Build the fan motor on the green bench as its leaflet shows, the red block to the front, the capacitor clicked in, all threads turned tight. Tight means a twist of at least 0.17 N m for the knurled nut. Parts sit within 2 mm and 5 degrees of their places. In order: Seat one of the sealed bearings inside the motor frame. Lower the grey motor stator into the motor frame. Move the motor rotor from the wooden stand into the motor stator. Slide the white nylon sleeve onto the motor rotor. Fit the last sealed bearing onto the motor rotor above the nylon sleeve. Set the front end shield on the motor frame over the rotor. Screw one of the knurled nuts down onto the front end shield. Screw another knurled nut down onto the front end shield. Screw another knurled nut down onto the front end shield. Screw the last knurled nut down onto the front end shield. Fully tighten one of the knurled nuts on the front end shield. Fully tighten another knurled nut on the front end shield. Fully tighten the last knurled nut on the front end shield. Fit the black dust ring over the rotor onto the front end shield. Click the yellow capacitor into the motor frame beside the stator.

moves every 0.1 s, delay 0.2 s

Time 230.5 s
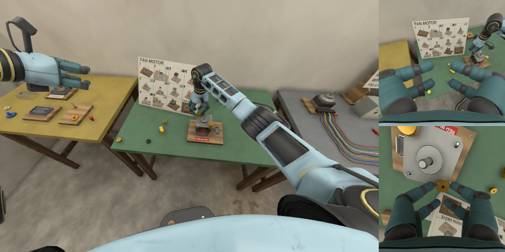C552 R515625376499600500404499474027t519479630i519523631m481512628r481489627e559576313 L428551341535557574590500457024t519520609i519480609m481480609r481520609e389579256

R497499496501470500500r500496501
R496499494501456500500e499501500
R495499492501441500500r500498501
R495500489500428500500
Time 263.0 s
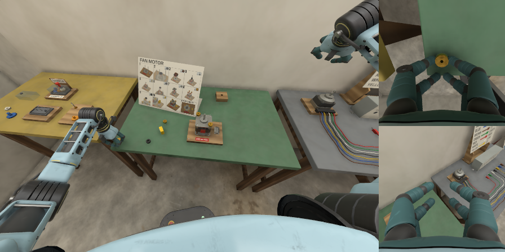C552 R633551377558557558571500430028t518478631i519522631m481522631r481477631e624546276 L404651341500600500599500489019t519517630i519482631m481494626r481506626e406595264

Lt500484494i500526488m500511495r500489495
Lt500486495i500523490m500508496r500492496
Lt500488496i500521491m500506497r500493497
Lt500489496i500518493m500504498r500495498
Lt500490497i500515494m500502499r500498499
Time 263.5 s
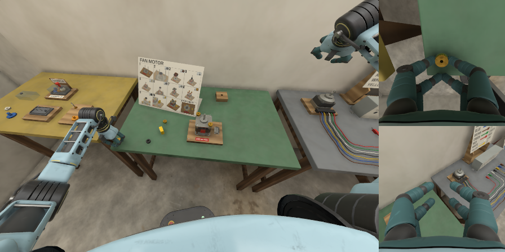C552 R633551377558557558571500430028t518478631i519522631m481522631r481477631e624546276 L404651341500600500599500489019t519517630i519482631m481494626r481506626e406595264

L500496499t500491498i500514495m500501500r500499500
L501491499500499500500t500492498
L503478498501496500500i500513496m500500501r500500501
L508464497501492500500t500493498i500511497m500498501r500502501e490491500
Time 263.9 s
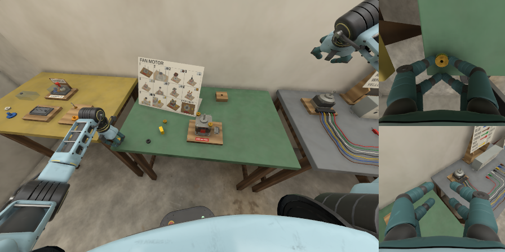C552 R633551377558557558571500430028t518478631i519522631m481522631r481477631e624546276 L404651341500600499599500489020t519518630i519482631m481493627r481507627e406595264

L515448495500486500500t500495499i500508498m500496502r500504502e484484501
L524436494500480500500t500496499i500507498m500495502r500505502e480476504
L534432491500476500500t500497500i500505499m500494502r500506502e479470508
L544432489500474499500t500497499r500505501e481465511
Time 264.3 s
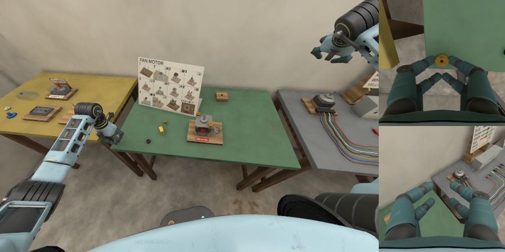C552 R633551377558557558571500430028t518478631i519522631m481522631r481477631e624546276 L406642340500600501600500496020t519518631i519481631m481492628r481508628e403593263

L553437486499473499500t500498499i500504499m500496501r500504501e486464515
L559443485499473499500i500504499m500497501r500503501e491463518
L562452484499474499500i500503499e497466521
L561462484499476499500t500495499i500508497m500502499r500498499e501468522
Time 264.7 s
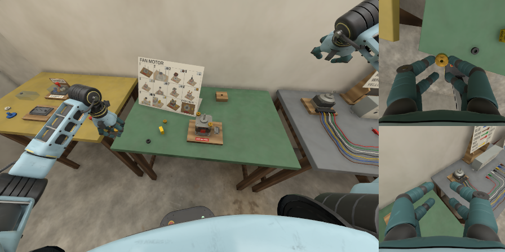C552 R633551377558557558571500430028t518478631i519522631m481522631r481477631e624546276 L418621338499600502598500522021t519518631i519481632m481486630r481514630e397584266

L551474486499481499500t500492498i500512496m500507497r500493497e503473519
L538483489499486499500i500513495m500509497r500492497e504479515
L522491493499491499500t500492498m500507498e502485509
L511495496t500494498i500511496m500502499r500498499e502493505
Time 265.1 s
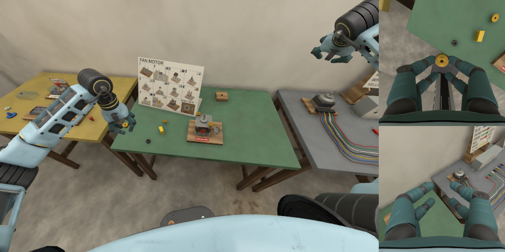C552 R633551377558557558571500430028t518478631i519522631m481522631r481477631e623546276 L437608334499600501589500546021t519518631i519481631m481487630r481513630e396574272

Lt500495499i500508498m500497501r500502501
Lt500496499i500506498m500495502r500505502
Lt500497499i500505498m500494502r500506502
Li500505499m500495502
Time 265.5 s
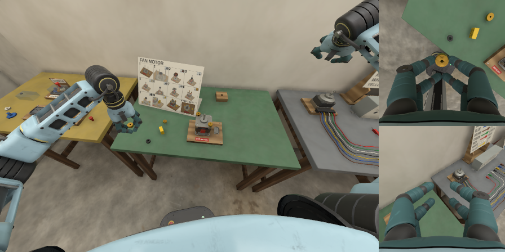C552 R633551377558557558571500430028t518478631i519522631m481522631r481477631e624546276 L443606333500600500585500553020t519518631i519482631m481492628r481508628e397570274

Lt500498499i500504499m500496501r500504501 B500499499
B501493492
Lt500496499i500507498m500501500r500499500 B501481479
Lt500493498i500511496m500505498r500495498 B502467464
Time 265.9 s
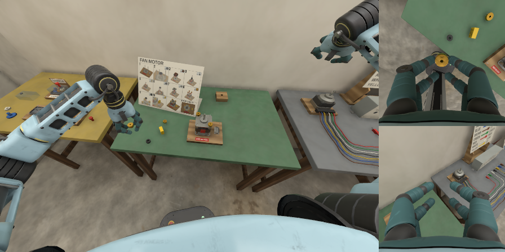C552 R633551377558557558571500430028t518478631i519522631m481522631r481477631e624546276 L443606333500600500585500553021t519518631i519481631m481486630r481514630e397570274

Lt500491497i500514495m500509497r500491497 B502456452
L508498500m500507497r500493497 B502450445
Lt500493498i500511496m500503499r500497499 B502449443
Lt500495499i500509497m500498501r500502501 B502452446
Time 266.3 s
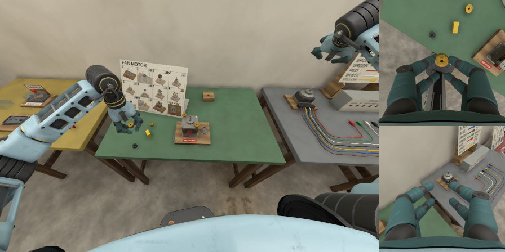C552 R634550377558557558571500430028t518478631i519522631m481522631r481477631e626546276 L444606333501600500585499553020t519518631i519482631m481489629r481511629e399570275

Lt500496499i500507498m500495502r500505502 B501458454
Lt500497499i500506498m500494502r500506502 B501469465
Li500505499r500505502 B501482480
Lt500498499i500504499m500496501r500504501
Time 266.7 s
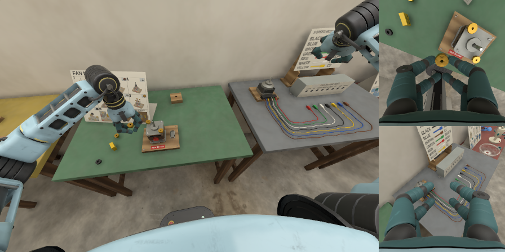C552 R632551376557557558571500430028t518478631i519522631m481522631r481477631e624546275 L442606332499600500585500553021t519518631i519481631m481490629r481510629e397570275

Lt500496499i500506498m500499500r500501500
Lt500494499i500510497m500503499r500497499
Lt500492498i500513496m500507498r500493498
Lt500491497i500514495m500508497r500492497
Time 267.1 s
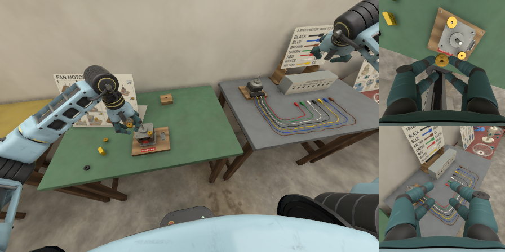C552 R632550377558557558571500430028t518478631i519522631m481522631r481477631e623546276 L442606333500600500585500553021t519518631i519481631m481486630r481514630e397570274

Lt500493498i500511496m500503499r500496499
Lt500495498i500509497m500498500r500501500
Lt500496499i500507498m500495502r500505502
Lt500497499i500506498m500494502r500506502
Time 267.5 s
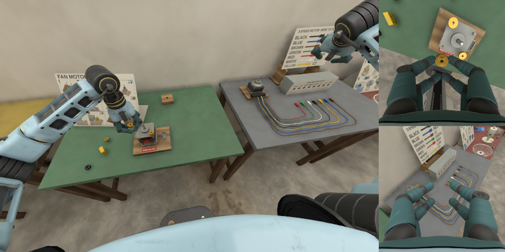C552 R633551377558557558571500430028t518478631i519522631m481522631r481477631e623546276 L443606333500600500585500553020t519518631i519482631m481492628r481508628e397570274

Li500505499m500495502r500505502
Lt500498499i500504499r500504501
hold
Lt500497499i500506498r500501500
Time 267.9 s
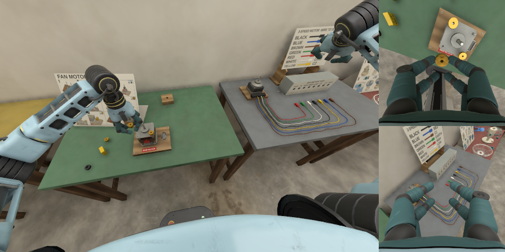C552 R633551377558557558571500430028t518478631i519522631m481522631r481477631e624546276 L443606333500600500585500553021t519518631i519481631m481487630r481513630e397570274

Lt500494499i500509497m500503499r500497499
L499502499t500491497i500513495m500508497r500492497
L499506499i500514495r500492497
L500514499t500493498i500511497m500504499r500496499e498498499
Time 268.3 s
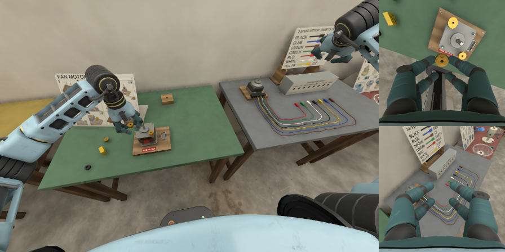C552 R633551377558557558571500430028t518478631i519522631m481522631r481477631e623546276 L443606333500600500585500553021t519518631i519481631m481486630r481514630e397570274

L500524499t500495499i500509498m500499501r500501501e497499497
L499531500t500496499i500507498m500495502r500504502
L499534500t500497499i500506498m500495502r500505502
L499531500t500497499i500505498m500495501r500505501
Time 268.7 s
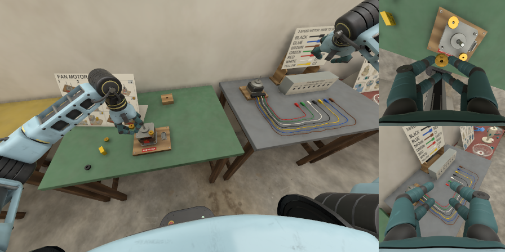C552 R633551377558557558571500430028t518478631i519522631m481522631r481477631e624546276 L443609333500600500585500553020t519518631i519481631m481492628r481508628e396570274

L499523499t500498499i500504498m500496501r500504501
L499514499i500504499m500497501r500504501
Lt500497499r500501500
Lt500494499i500509498m500503499r500497499
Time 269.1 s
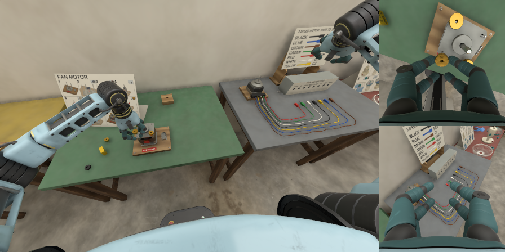C552 R633551377558557558571500430028t518478631i519522631m481522631r481477631e624546276 L443619333500600500585500553021t519518631i519481631m481487630r481514630e397573273

Lt500491498i500514496m500508497r500491497
Lr500492497
Lt500493498i500511496m500504499r500496499
Lt500495498i500508497m500498501r500502501
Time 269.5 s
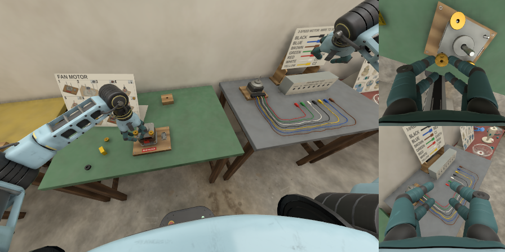C552 R633551377558557558571500430028t518478631i519522631m481522631r481477631e624546276 L443621333500600500585500553020t519518631i519482631m481489629r481511629e396573272

Lt500496499i500507498m500495502r500505502
Lt500497499i500506498m500495502r500506502
Li500505498m500496501
Lt500498499i500504499m500497501r500504501
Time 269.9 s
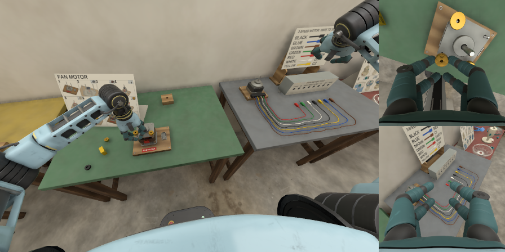C552 R633551377558557558571500430028t518478631i519522631m481522631r481477631e624546276 L443621333500600500585500553021t519518631i519481631m481488629r481512629e396573272

Lm500497501
Li500504499
L500500498m500499500
L500501499t500496499i500507498m500502499r500498500
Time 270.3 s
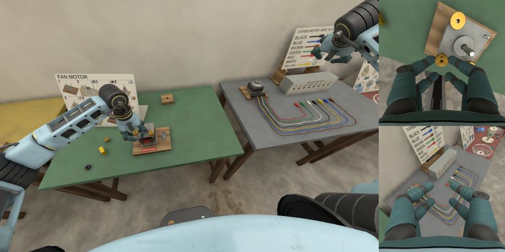C552 R633551377558557558571500430028t518478631i519522631m481522631r481477631e624546276 L443621333500600500585500553022t519518631i519481631m481485631r481515630e396573272

L500503499t500495499i500509498m500504499r500496499
L499504499t500494499i500509497m500504499
L499505499m500502499
L499506499t500496499i500506498m500499500r500501500
L499506499t500497499r500502501
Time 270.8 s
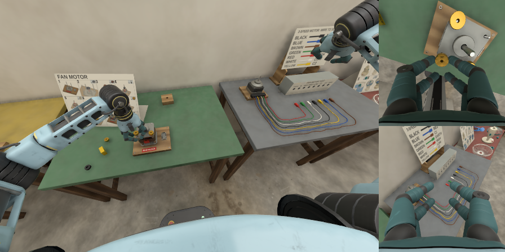C552 R633551377558557558571500430028t518478631i519522631m481522631r481477631e624546276 L443622333500600500585500553021t519518631i519481631m481488630r481512630e397574272

L500506499i500505499m500497501r500503501
L500506499i500504499m500497501r500503501
L500506499t500497499
L499506498i500504499m500498501
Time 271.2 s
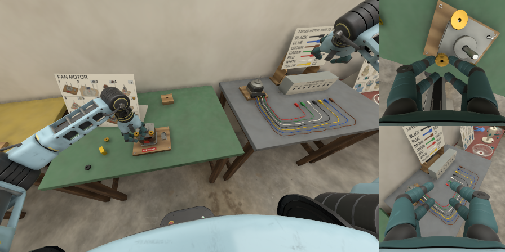C552 R633551377558557558571500430028t518478631i519522631m481522631r481477631e624546276 L443624333500600500585500553021t519518632i519481631m481487630r481513630e397574272

L499505498t500498499r500502500
L499505498i500503499
L499499499m500499500
Lt500498500
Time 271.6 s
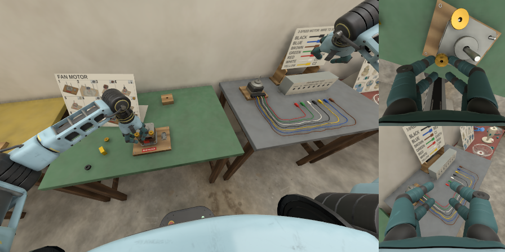C552 R633551377558557558571500430028t518478631i519522631m481522631r481477631e623546276 L443626333500600500585500553021t519518631i519481632m481485631r481516630e397575272

hold
hold
hold
hold
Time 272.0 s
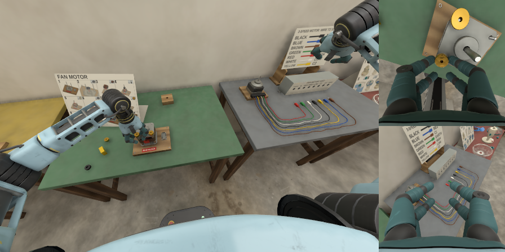C552 R633551377558557558571500430028t518478631i519522631m481522631r481477631e624546276 L443626333500600500585500553022t519518632i519481631m481484631r481516630e397575272

L496499497500515500500t500497499i500505499m500501500r500499500
L493500496500532500500
L490500495500552500500
L487500497500567500500i500504499
L486499499500576500500i500503499
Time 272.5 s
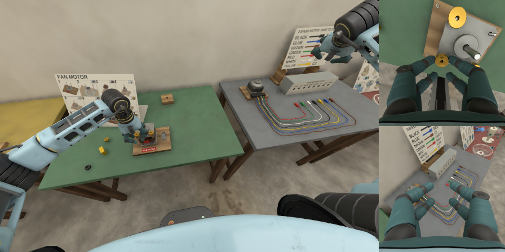C552 R633551377558557558571500430028t518478631i519522631m481522631r481477631e624546276 L442626333500600500591500542022t519519632i519481631m481484631r481516630e396574272

L486500501500580500500t500497499m500499500r500501500
L487499504500581500500
L488500507500582500500
L490499509500582500500t500496499i500504499m500501500r500499500
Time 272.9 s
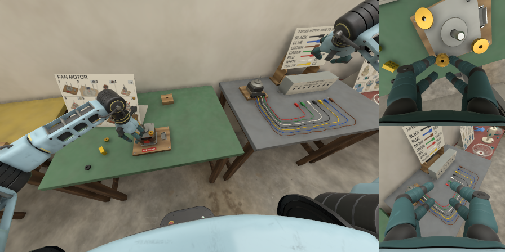C552 R633551377558557558571500430028t518478631i519522631m481522631r481477631e623546276 L439626333500600500595500469022t519519632i519482631m481485631r481516630e394572270

L493499510500581500500t500494498i500506498m500503499r500496499
L495499510500573500500i500508497m500505498r500495498
L497499509500562500500t500495499i500506498m500503499r500497499
L499499505500542500500t500499499i500502499m500499500r500501500
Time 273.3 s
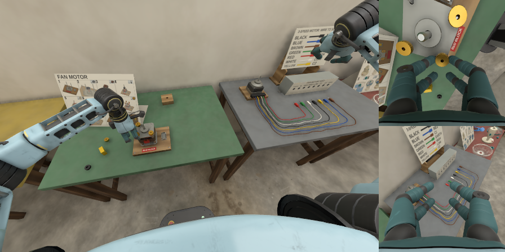C552 R633551377558557558571500430028t518478631i519522631m481522631r481477631e623546276 L436626335500600500537500407021t519519631i519481631m481485631r481516630e394569271

L499499502t500502500i500499500m500496501r500504501
Lt500504500i500497500m500493501r500507501
Lt500505500i500496500m500494501
Lt500503500
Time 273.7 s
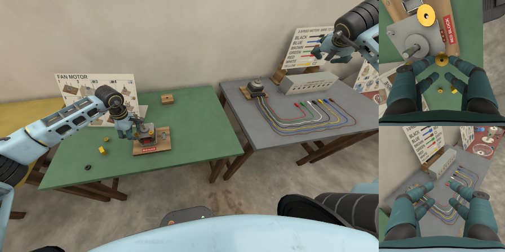C552 R633551377558557558571500430028t518478631i519522631m481522631r481477631e624546276 L435626338500600500484500401022t519519631i519481631m481486630r481514629e395568273

Li500498500m500496500r500503500
Lm500497500r500502501
Lt500499500i500501500r500502501
L499500498500495500500
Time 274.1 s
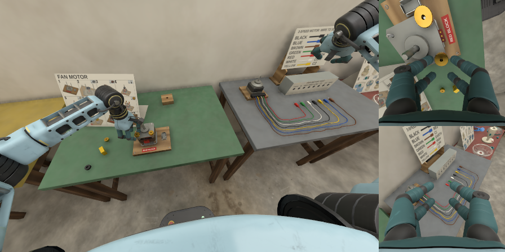C552 R633551377558557558571500430028t518478631i519522631m481522631r481477631e624546276 L435626338500600500481500402030t519523631i519477631m481479631r481520630e395568273

L499500497500490500500r500501500
L499500496501485500500
L499499496501483500500
L500499496500482499500
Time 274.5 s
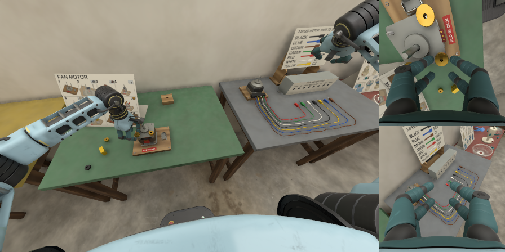C552 R633551377558557558571500430028t518478631i519522631m481522631r481477631e624546276 L435626337500600500489500401028t519522631i519478631m481478631r481522631e394568273

L500499496500479499500
L500500493500463500500
L502500490500444500500
L504500488500430500500
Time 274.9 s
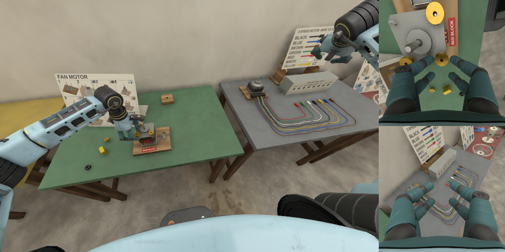C552 R633551377558557558571500430028t518478631i519522631m481522631r481477631e624546276 L436626336500600500513500401028t519522631i519478631m481478631r481522631e394568272

L507500488500422500500
L509499490500419500500
L510500492500418500500
L511500495500418500500
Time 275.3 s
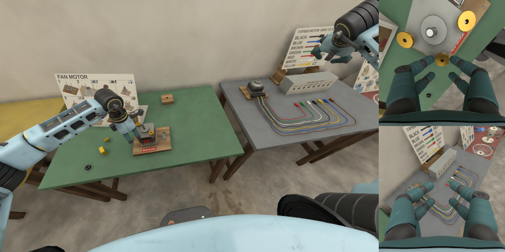C552 R633551377558557558571500430028t518478631i519522631m481522631r481477631e624546276 L437626334500600500572500431028t519522631i519478631m481478631r481522631e393570270

L512500498500419500500t500495500i500505500m500504500r500496500
L511500500500426500500
L509499501500439500500
L503499500500474500500t500494497i500510496m500509497r500491497
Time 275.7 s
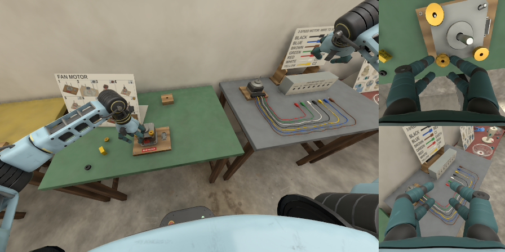C552 R633551377558557558571500430028t518478631i519522631m481522631r481477631e624546276 L441626332500600500599500511025t519521631i519480631m481480631r481520631e395572271

L497499498500512500500t500487495i500519492m500517493r500482493
L491500497501545500500t500485493i500522490m500519491r500481491
L488499497501565500500t500486495i500520491m500513494r500487494
L486499499501576500500t500485495i500520491m500508497r500492497
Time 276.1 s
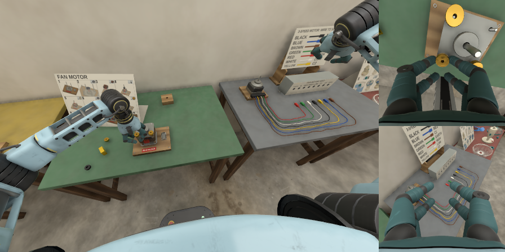C552 R633551377558557558571500430028t518478631i519522631m481522631r481477631e623546276 L442626333500600500594500535020t519519631i519483631m481491627r481509627e396574271

L486499502500580500500t500486495i500519492m500506498r500494498
L487499505500582500500t499487495m500505498r500495498
L488499507500582500500t499488496i500517494m500504499r500496499
L491499509500582500500t500489497i500515495m500502500r500498500
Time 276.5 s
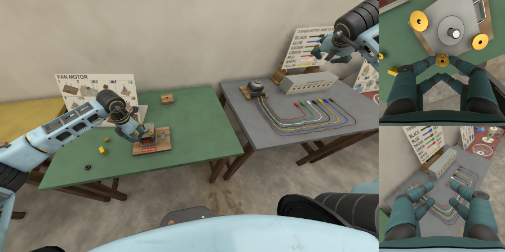C552 R633551377558557558571500430028t518478631i519522631m481522631r481477631e623546276 L438626333500600500591500458019t519518631i519483631m481494626r481506627e394571270

L493499510500581500500t500490497i500514495m500501500r500499500
L495499510500576500500t500491498i500512496m500499500r500501500
L497499508500563500500t500494498i500509497m500499500r500501500
L498499503500528500500t500498499i500503499m500501500r500500499
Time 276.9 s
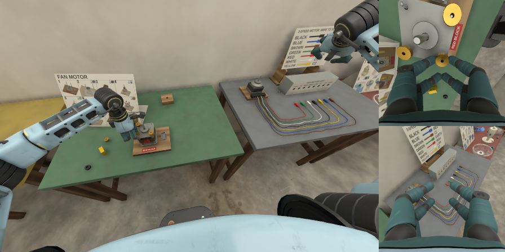C552 R633551377558557558571500430028t518478631i519522631m481522631r481477631e623546276 L436626336500600500526500403020t519518631i519483631m481493627r481507627e394569271

L499499497500490500500t500501500i500499500m500499500r500501500
L500499491500456500500t500503500i500497500m500498500r500502500
L501499488500438500500t500504500i500496500m500496500r500504501
L502499489500441500500
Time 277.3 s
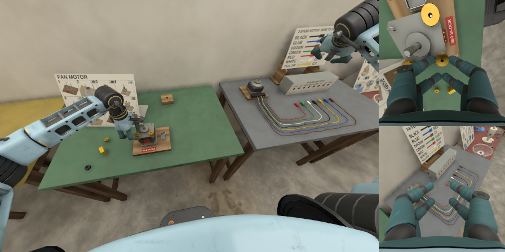C552 R633551377558557558571500430028t518478631i519522631m481522631r481477631e623546276 L435626337500600500499500400022t519519631i519481631m481492627r481508627e394568272

L502500492500453500500t500501500i500499500m500494501r500507501
L502500494500464500500m500492502r500508502
L503500495501469500500m500491503r500509502
L503500495501471500500m500493503r500507502
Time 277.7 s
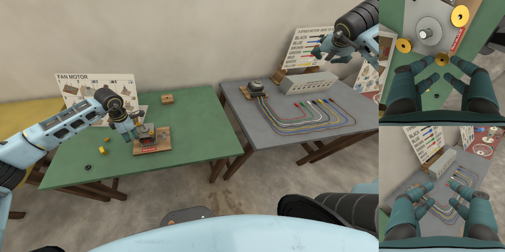C552 R633551377558557558571500430028t518478631i519522631m481522631r481477631e624546276 L436626334500600500559500419028t519522631i519478631m481486628r481514629e393569271

L503500495500470500500m500495502r500505502
L505500495500457499500m500497501
L508499495500441499500r500502501
L511499496500428500500
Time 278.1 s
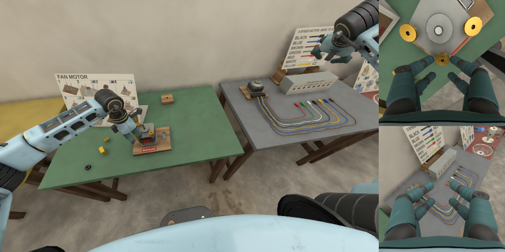C552 R633551377558557558571500430028t518478631i519522631m481522631r481477631e624546276 L437626333500600500579500439028t519522631i519478631m481480631r481521631e393570270

L512499498500423500500t500495500i500505500m500504500r500496500
L511500499500426500500t500492498i500512496m500511497r500488496
L509500501500437500500t500496500i500504500m500504500r500496500
L503500500500471500500t500492497i500514495m500512496r500487496
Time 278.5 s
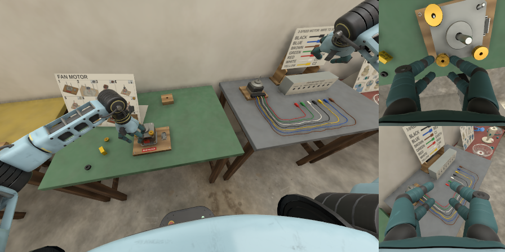C552 R633551377558557558571500430028t518478631i519522631m481522631r481477631e624546276 L441626333500600500598500518022t519519631i519481631m481482631r481518631e395573271

L497500498500510500500t500483493i500525488m500520490r500479490
L492500497500544500500t500480491i500528485m500524487r500476487
L488499497500565500500t500484493i500524488m500514492r500486492
L487499499500575500500t500485495i500522491m500510496r500491496
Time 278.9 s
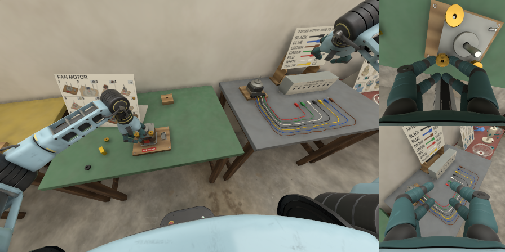C552 R633551377558557558571500430028t518478631i519522631m481522631r481477631e623546276 L442626333500600500594500535019t519518630i519483630m481494626r481506626e396574271

L486499502500580500500t500486495i500520492m500507497r500493497
L487499504500581500500t500487496i500519493m500507498r500494498
L488499507501582500500t499488496i500518493m500505498r500495498
L490499509501582500500t499489497i500516494m500503499r500496499
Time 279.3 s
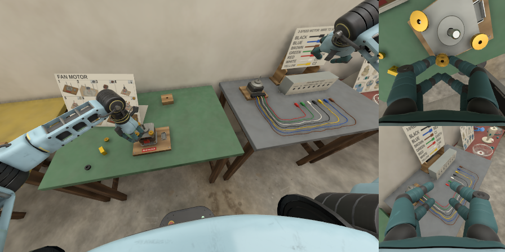C552 R633551377558557558571500430028t518478631i519522631m481522631r481477631e624546276 L438626333500600500586500448019t519518630i519483631m481494627r481506627e393570270

L493499510500581500500t499491497i500514495m500501499r500498499
L496499510500576500500t500492498i500511496m500499500r500501500
L497499508500563500500t500495498i500508497r500501500
L498499503500529500500t500498500i500503499
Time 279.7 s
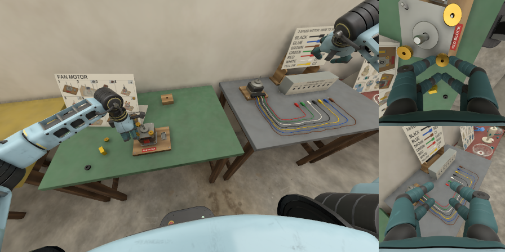C552 R633551377558557558571500430028t518478631i519522631m481522631r481477631e623546276 L436626336500600500526500403020t519518631i519483631m481493627r481506627e393568271

L499499497500490500500t500501500i500499500
L500500491500456500500t500503500i500498500m500498500r500502500
L501500488500438500500t500504500i500497500m500497500r500503500
L502500489500441500500
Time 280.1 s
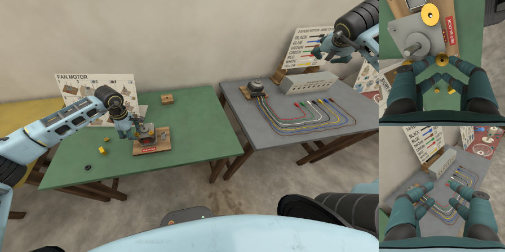C552 R633551377558557558571500430028t518478631i519522631m481522631r481477631e623546276 L435626337500600500499500400023t519519631i519481631m481492627r481508628e394567272

L502499492500453500500t499500500
L502500494500463500500t500499500m500492502r500508502
L503500495500469500500m500491503r500510503
L503500496501472500500t500501500m500490503r500510503
